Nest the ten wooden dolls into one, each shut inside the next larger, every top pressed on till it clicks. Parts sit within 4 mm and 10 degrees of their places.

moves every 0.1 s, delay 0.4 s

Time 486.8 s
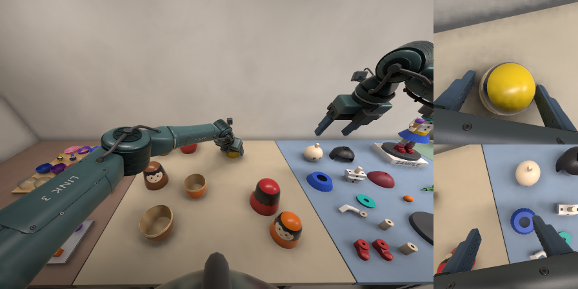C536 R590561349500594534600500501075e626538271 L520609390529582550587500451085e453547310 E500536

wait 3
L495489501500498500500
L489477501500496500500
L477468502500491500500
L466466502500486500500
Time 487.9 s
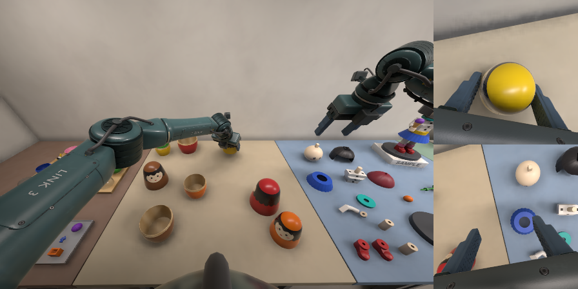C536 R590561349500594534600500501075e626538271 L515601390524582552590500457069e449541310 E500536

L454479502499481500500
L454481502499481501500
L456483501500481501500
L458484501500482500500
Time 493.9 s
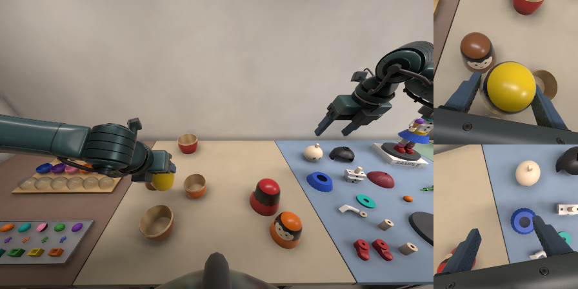C536 R590561349500594534600500501075e626538271 L459579328500582557600500501069e388514279 E500536

L527517508
L515522505
L506529502
L502532501
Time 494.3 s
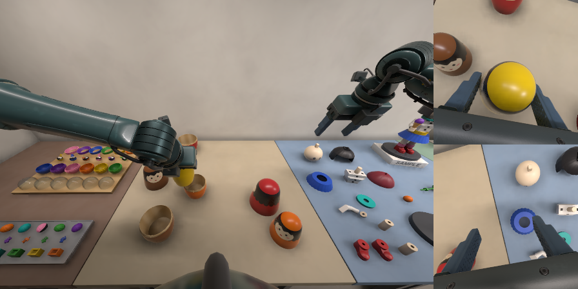C536 R590561349500594534600500501075e626538271 L475581333499582557600500501069e403511292 E500536

L500526500
L500517499500500500515
L500508499
hold
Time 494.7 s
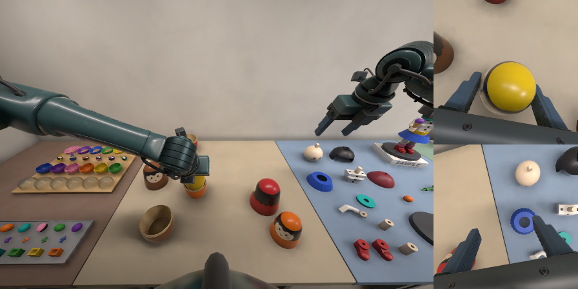C536 R590561349500594534600500501075e626538271 L481592335500582557600500501069e413516299 E500536

hold
hold
hold
L501488500e500489497
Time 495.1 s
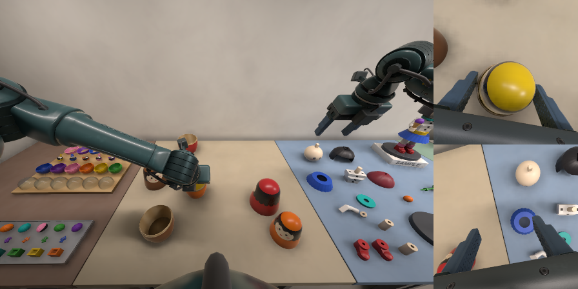C536 R590561349500594534600500501075e626538271 L481598335500582557600500501084e414521301 E500536

L502476499500501500510e499481493
L507465497498501500500
L512459494496502500500
L521461489494503501500
L529471484492505501500
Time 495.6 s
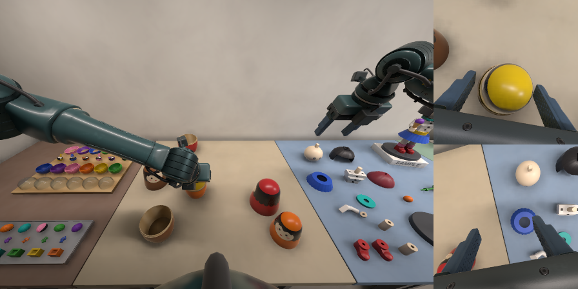C536 R590561349500594534600500501075e626538271 L482593335500582557600500500088e414517300 E500536

L538483480490507501500
L544494476488507501500
L546504474487507501500e540501511
L547511474486508501500e542506511
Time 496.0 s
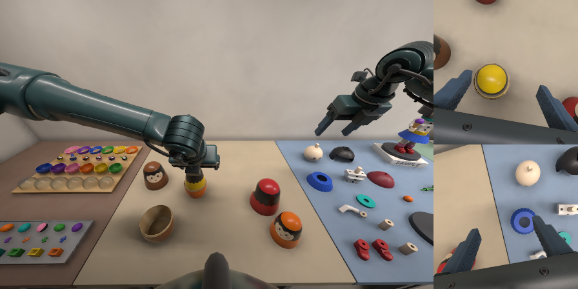C536 R590561349500594534600500501075e626538271 L490578330502587550600500496094e418509298 E500536

L546515474487508502500
L542517476488507502500
L534514480491506501500
L524510486493505501500
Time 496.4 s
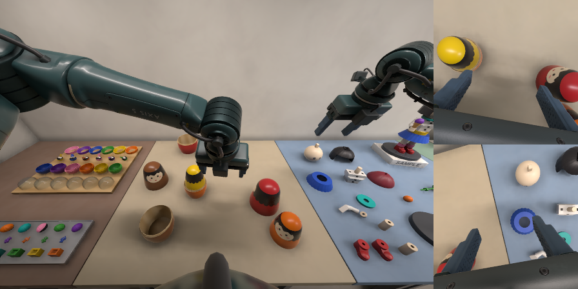C536 R590561349500594534600500501075e626538271 L507577321504594535599500486094e429508301 E500536

L513505492
hold
hold
hold
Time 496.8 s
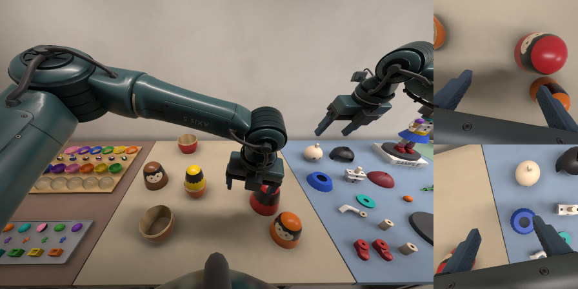C536 R590561349500594534600500501075e626538271 L523584312504598519597500476094e447514305 E500536

hold
hold
L500500501
hold
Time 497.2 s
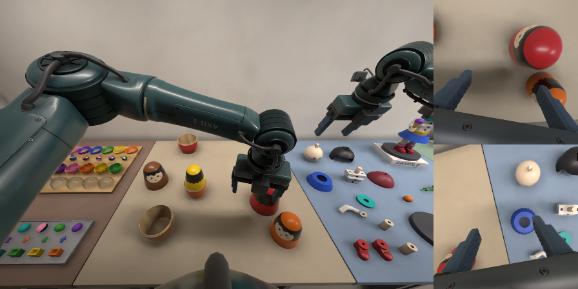C536 R590561349500594534600500501075e626538271 L526585311504598517597500475094e450515305 E500536

L500501501
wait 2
L509500495
L520501490
L530502485
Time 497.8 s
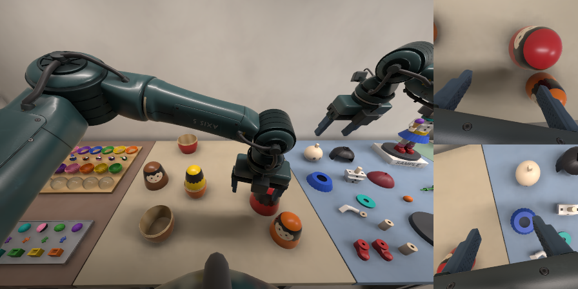C536 R590561349500594534600500501075e626538271 L526585311504598517597500475094e450515305 E500536

L534503483
L533509483
L529517485
L523527488
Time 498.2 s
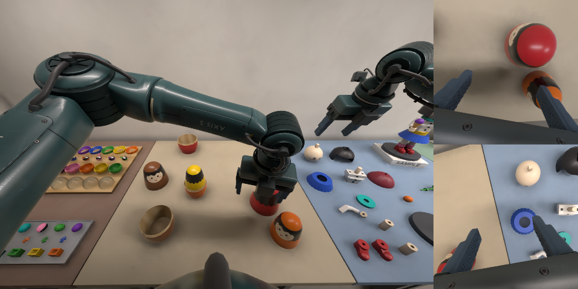C536 R590561349500594534600500501075e626538271 L531585308504598517597500475094e458516305 E500536

L517534491
L511538494
L506538497
L503532499
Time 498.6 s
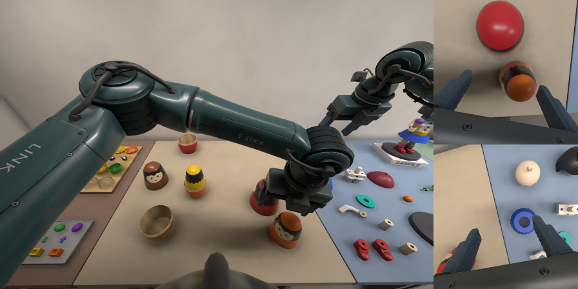C536 R590561349500594534600500501075e626538271 L543589302504598517597500475094e469519302 E500536

L501523499
L500512499e500512502
Le498507502
hold
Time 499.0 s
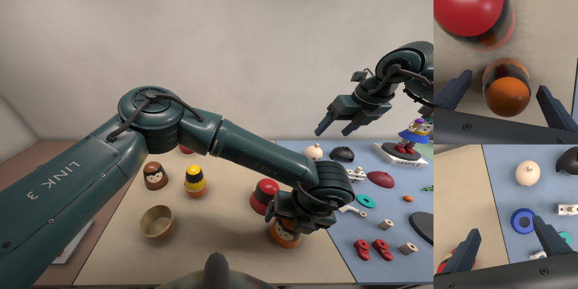C536 R590561349500594534600500501075e626538271 L549605299504598517597500475094e476527302 E500536

L500500501500500500473
hold
L500500500
hold
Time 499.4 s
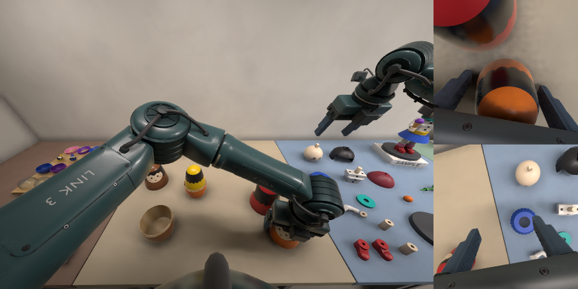C536 R590561349500594534600500501075e626538271 L549611299504598517597500475094e477532302 E500536

hold
hold
L499488500500500500490
L498475501500501500500
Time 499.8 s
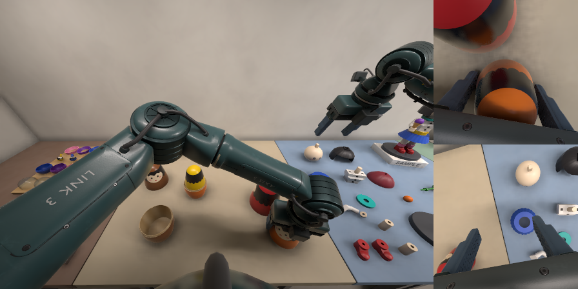C536 R590561349500594534600500501075e626538271 L549611299504598517597500475079e477532302 E500536

L494462504500502500500
L488456506500503500500
L479456511500504500500
L471461515500506500500
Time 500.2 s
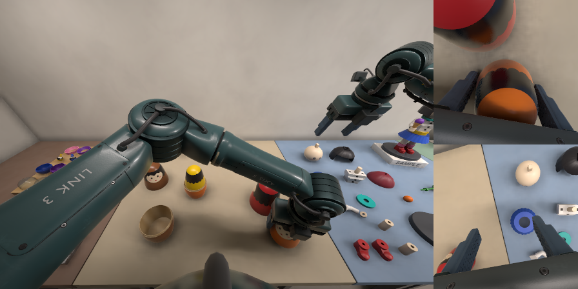C536 R590561349500594534600500501075e626538271 L549608299504598517597500475079e477531302 E500536

L463471519499509500500
L456480522499510501500
L453488523500510501500
L453492523500510500500
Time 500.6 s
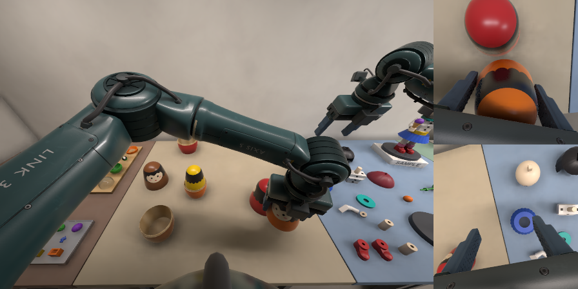C536 R590561349500594534600500501075e626538271 L542590303506598517595500470079e468521303 E500536

L453494523500511500500
L452494524500511501500
L452494524500511501500
L452494524499511500500
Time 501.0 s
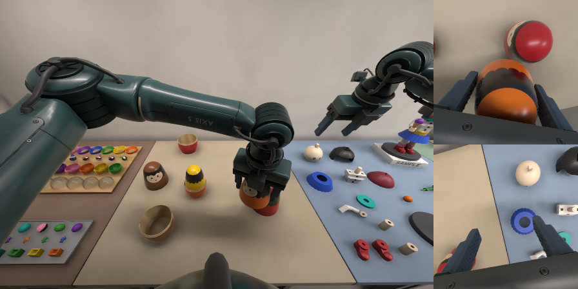C536 R590561349500594534600500501075e626538271 L523582312508598516590500456079e448517306 E500536

L453494523500511500500
L456495522500510500500
L464497518500508501500
L473499513500506501500
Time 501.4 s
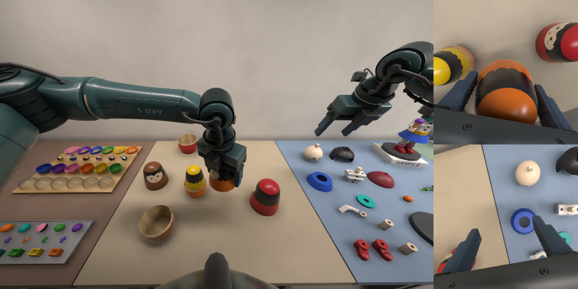C536 R590561349500594534600500501075e626538271 L503579322510598514581500442079e426519305 E500536

L486500507
L496500502500501500500
hold
L500500500
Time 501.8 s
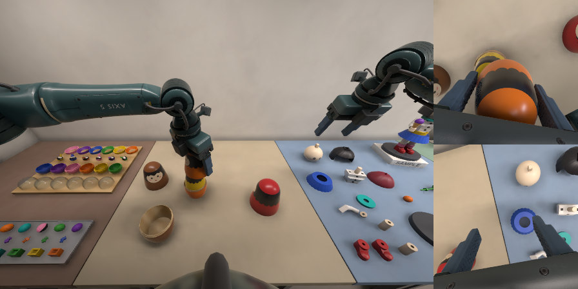C536 R590561349500594534600500501075e626538271 L484577331512598512572500431079e407523299 E500536

L500500501e500497499
L498505507e501499500
L497511512
L497522509
L499532503
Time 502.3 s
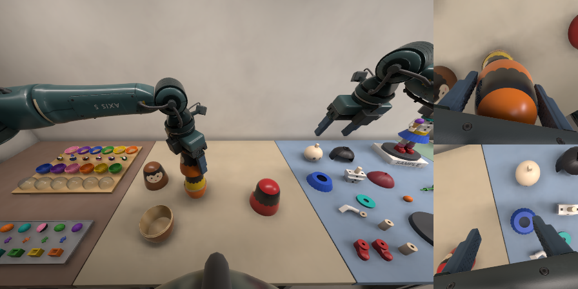C536 R590561349500594534600500501075e626538271 L483577331512599512571500430079e406523298 E500536

L500536500
L500535500
L500527500
L500518499
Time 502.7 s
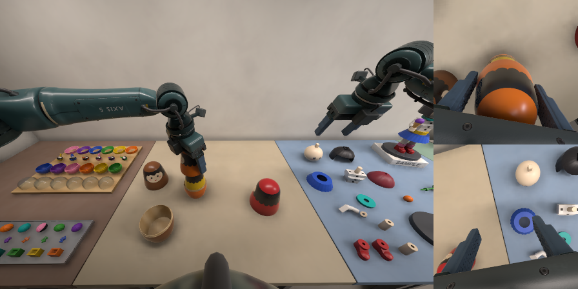C536 R590561349500594534600500501075e626538271 L482582335512599512571500430079e406525299 E500536

L500512499
L500510500
hold
hold
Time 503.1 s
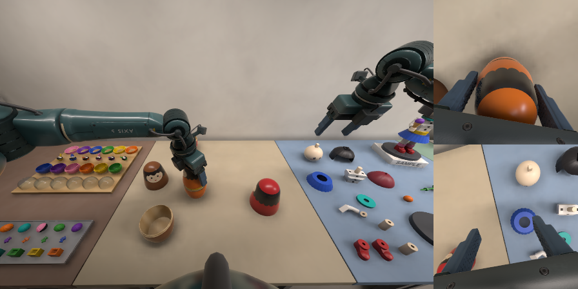C536 R590561349500594534600500501075e626538271 L482596335512599512571500430079e407532300 E500536

hold
hold
L499495499
L498483498
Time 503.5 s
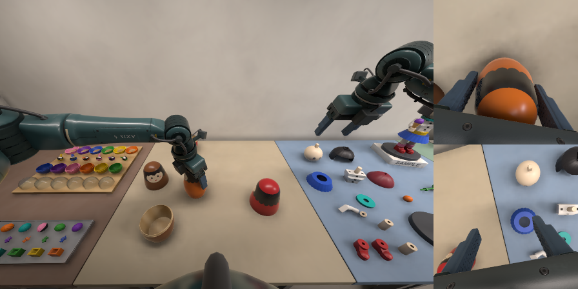C536 R590561349500594534600500501075e626538271 L482599335512598513571500430079e407533301 E500536

L494469493500502500500
L488464484500504500500e484481487
L480467474500506500500e476483481
L474474467500508500500e470490476
L471484462500508500500e467496472
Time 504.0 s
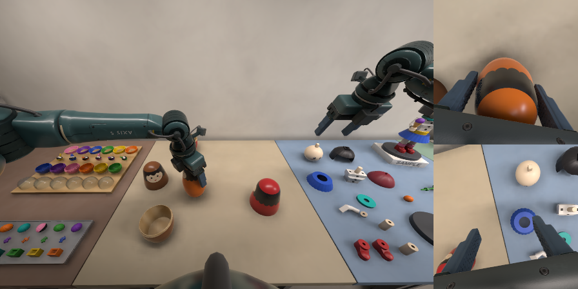C536 R590561349500594534600500501075e626538271 L481594334512598512571500430079e406532300 E500536

L469491459499509500500e465500468
L469496460499509500500
L470499462499508500500
L476501468499507500500
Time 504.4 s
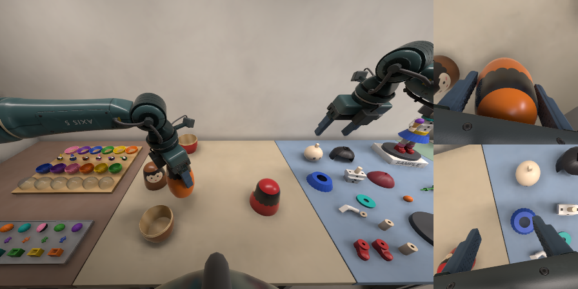C536 R590561349500594534600500501075e626538271 L472582322513598512564501423079e396526292 E500536

L483502476500506500500
L490501487
hold
L500500500
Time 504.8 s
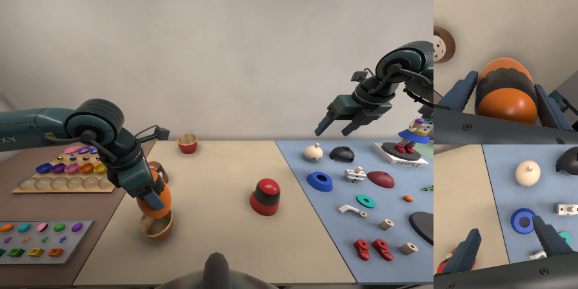C536 R590561349500594534600500501075e626538271 L460580305515598510554500416079e382527277 E500536

hold
hold
hold
L507503501
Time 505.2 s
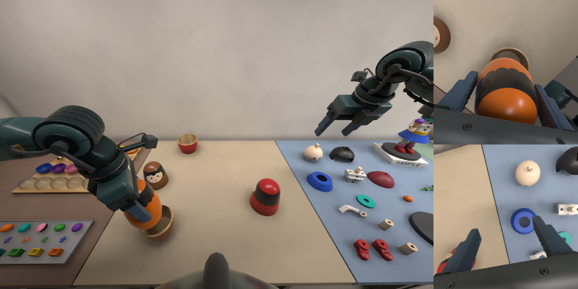C536 R590561349500594534600500501075e626538271 L456581300515598509551500414079e377529270 E500536

L512508502
L510517502
L505524501
L501529499e502509504
L500528499500500500500e501509503
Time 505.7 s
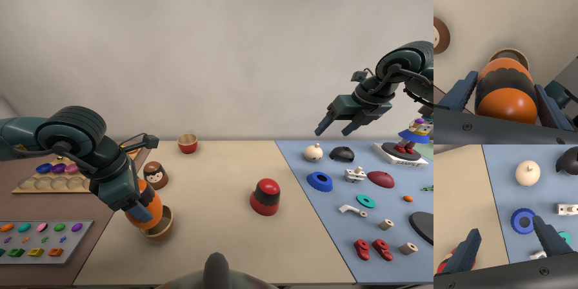C536 R590561349500594534600500501075e626538271 L457581301515598509551500414079e378529272 E500536

L500521500e502508503
L500514500500500500515e499505501
L500507500
hold
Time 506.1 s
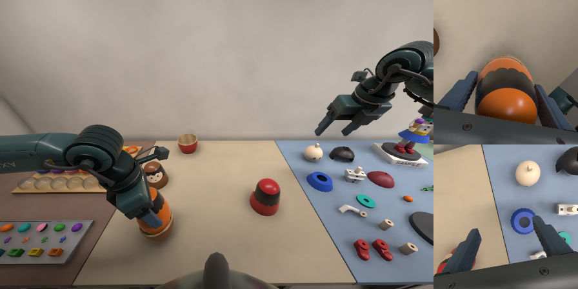C536 R590561349500594534600500501075e626538271 L460593301515598509551500414079e380533276 E500536

hold
hold
hold
L499489501
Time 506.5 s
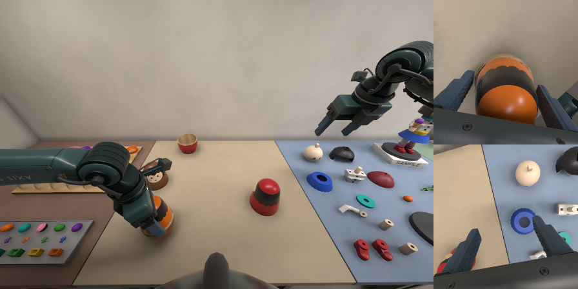C536 R590561349500594534600500501075e626538271 L460598301515598509551500414093e380535277 E500536

L499476502500500500509
L499463505500501499500
L497456509501502497500
L495458515502504495500
L493468521503506494500
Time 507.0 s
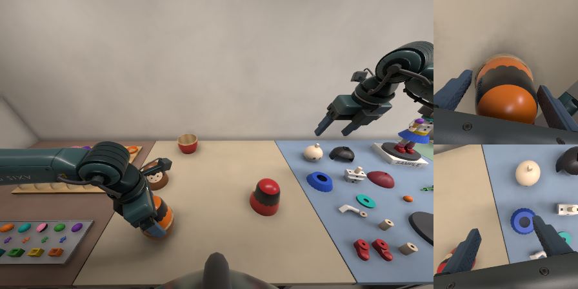C536 R590561349500594534600500501075e626538271 L460596301515598509551500414094e380534276 E500536

L490481529504508492500
L488495534505509490500
L486507538505510489500e493512490
L486515538504510489500e495513494
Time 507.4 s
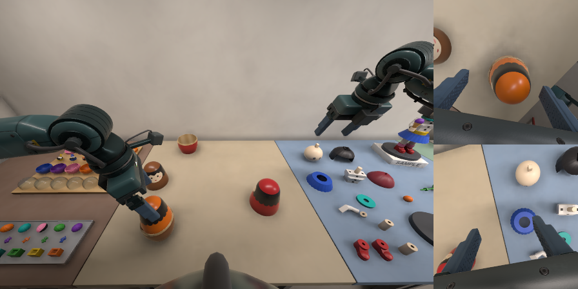C536 R590561349500594534600500501075e626538271 L459579305519598510548500412103e378529273 E500536

L489517532503508490500e497511497
L492516522503506493500
L496509511502503496500
L499503504501501499500
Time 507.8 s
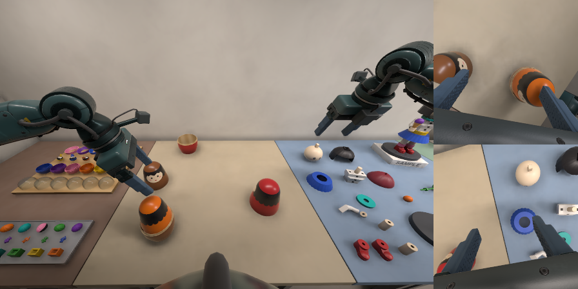C536 R590561349500594534600500501075e626538271 L453576321536592513534500406103e375534267 E500536

hold
hold
hold
hold
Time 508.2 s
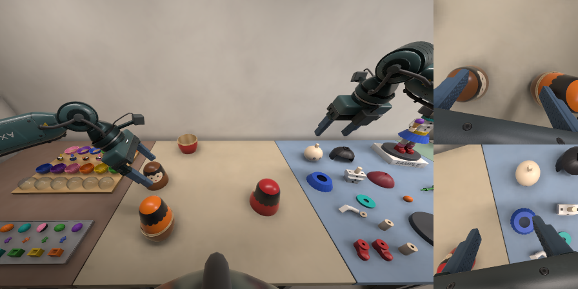C536 R590561349500594534600500501075e626538271 L450582329545588512527500404103e374537267 E500536

L501499499
hold
hold
hold
L496502509
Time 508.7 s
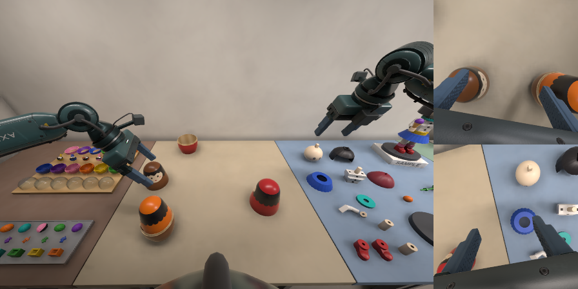C536 R590561349500594534600500501075e626538271 L450582329545588513527500404103e374537267 E500536

L491506520
L488514526
L488522528
L490531524
L492536518
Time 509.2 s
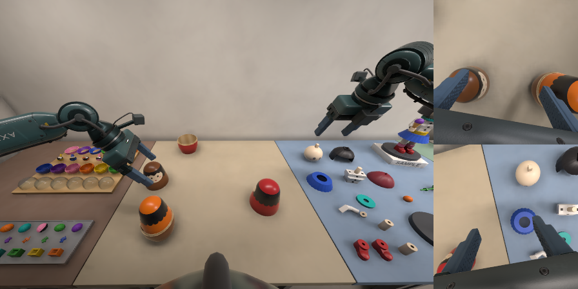C536 R590561349500594534600500501075e626538271 L449582330545588513527500404103e374537268 E500536

L494539511
L497539507
L499533504e504508506
L499524502
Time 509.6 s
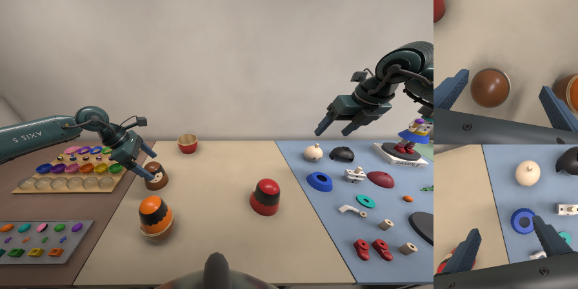C536 R590561349500594534600500501075e626538271 L445591341545588512526500404103e377540273 E500536

L500512500
hold
hold
L499500500500500500473
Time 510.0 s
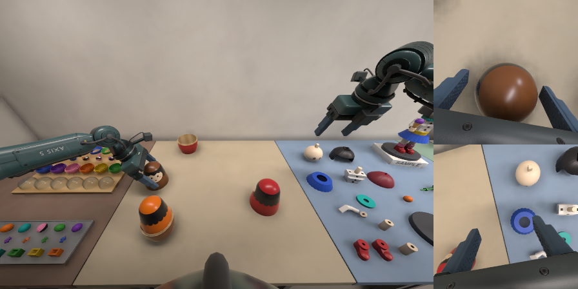C536 R590561349500594534600500501075e626538271 L443606345545588512526500404103e379545276 E500536

hold
hold
hold
hold
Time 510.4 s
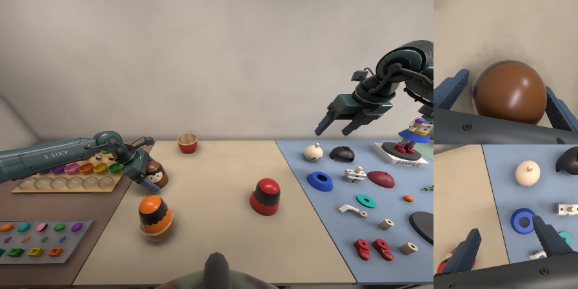C536 R590561349500594534600500501075e626538271 L443609345545588513527500404103e379545276 E500536

hold
hold
hold
L500488500
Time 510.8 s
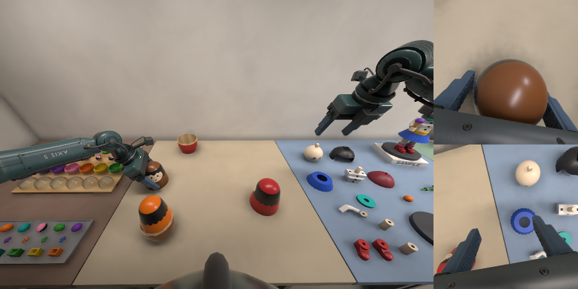C536 R590561349500594534600500501075e626538271 L443609345545588513527500404087e379545276 E500536

L499475499
L497462497
L494455494
L489451491
L486450488
L483453486
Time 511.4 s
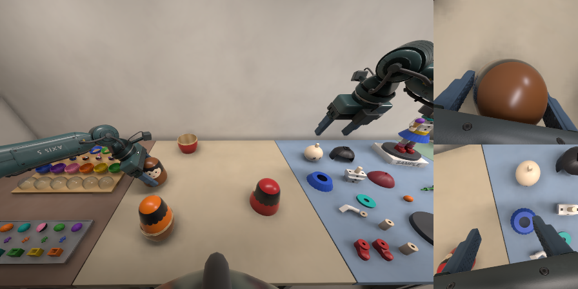C536 R590561349500594534600500501075e626538271 L442602345545588513527500404087e379544275 E500536

L482458484e492489483
L483466485e493491484
L486476488e495495488
L493488494e498499495
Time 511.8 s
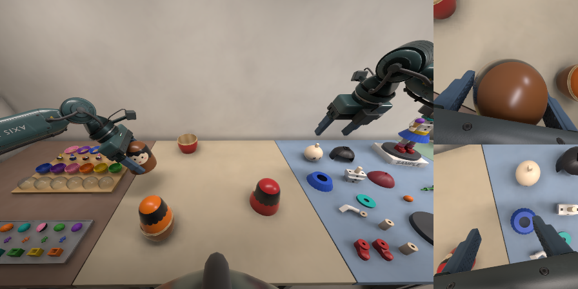C536 R590561349500594534600500501075e626538271 L436579340545588513527500404087e374537268 E500536

L498496498e499497497
Le500499500
hold
hold
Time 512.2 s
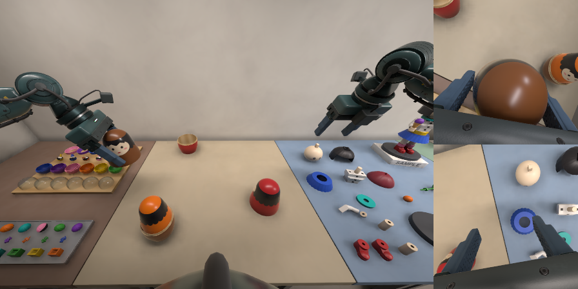C536 R590561349500594534600500501075e626538271 L431569335545588513527500404087e372535263 E500536

hold
hold
hold
L500500501
